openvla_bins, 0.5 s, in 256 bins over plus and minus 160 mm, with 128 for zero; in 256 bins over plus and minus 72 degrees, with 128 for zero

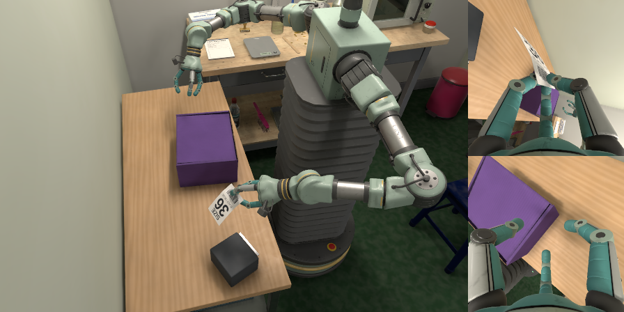R -197 -274 1503, -18 96 22, -26 -26 93, 71, tips 0 -48 147, 36 21 147, -35 20 147. L 6 116 1087, -87 13 47, -48 -38 -79, 0, tips 0 9 146, 5 -3 145, -6 -3 146. Base. Camera 1941, -1 -69 -72

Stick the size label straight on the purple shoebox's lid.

128 134 124 128 128 126 59 128 145 128 120 123 128 135 123 128 113 104 144 129 135 128 0 128 128 128 128 128 128 128 128 128 128 128 128
